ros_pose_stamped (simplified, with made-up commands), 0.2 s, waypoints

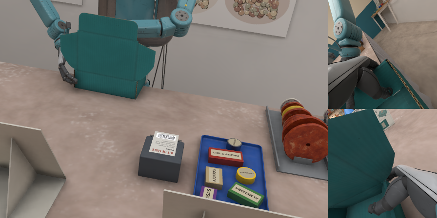R 546 -125 69, 17 91 -38, 81 -35 -48, 78, tips 15 0 124, 21 93 126, 4 93 125. L 439 -128 40, 0 0 -100, 2 100 0, 43, tips 16 -19 124, 21 -76 125, 4 -79 125. Base. Camera 1910 324 747, -87 -6 -50, -14 98 12
right_pose: {position: {x: 0.5464, y: -0.1250, z: 0.0686}, orientation: {x: -0.758, y: -0.342, z: -0.315, w: 0.457}}
right_gripper: {position: 0.0776}
right_thumb: {thumb_x: 0.0153, thumb_y: 0.0004, thumb_z: 0.1243}
right_index: {index_x: 0.0210, index_y: 0.0930, index_z: 0.1255}
right_middle: {middle_x: 0.0043, middle_y: 0.0929, middle_z: 0.1252}
left_pose: {position: {x: 0.4394, y: -0.1281, z: 0.0396}, orientation: {x: 0.012, y: 1.000, z: 0.001, w: 0.001}}
left_gripper: {position: 0.0435}
left_thumb: {thumb_x: 0.0159, thumb_y: -0.0188, thumb_z: 0.1242}
left_index: {index_x: 0.0212, index_y: -0.0757, index_z: 0.1255}
left_middle: {middle_x: 0.0042, middle_y: -0.0787, middle_z: 0.1254}
base: {forward: 0.0000, left: 0.0000, turn_left: 0.000}

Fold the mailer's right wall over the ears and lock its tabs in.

right_pose: {position: {x: 0.5462, y: -0.1251, z: 0.0686}, orientation: {x: -0.758, y: -0.341, z: -0.315, w: 0.457}}
right_gripper: {position: 0.0781}
right_thumb: {thumb_x: 0.0155, thumb_y: 0.0000, thumb_z: 0.1242}
right_index: {index_x: 0.0209, index_y: 0.0926, index_z: 0.1255}
right_middle: {middle_x: 0.0044, middle_y: 0.0931, middle_z: 0.1252}
left_pose: {position: {x: 0.4387, y: -0.1318, z: 0.0340}, orientation: {x: 0.012, y: 1.000, z: 0.001, w: 0.001}}
left_gripper: {position: 0.0354}
left_thumb: {thumb_x: 0.0159, thumb_y: -0.0238, thumb_z: 0.1232}
left_index: {index_x: 0.0212, index_y: -0.0730, index_z: 0.1249}
left_middle: {middle_x: 0.0042, middle_y: -0.0748, middle_z: 0.1243}
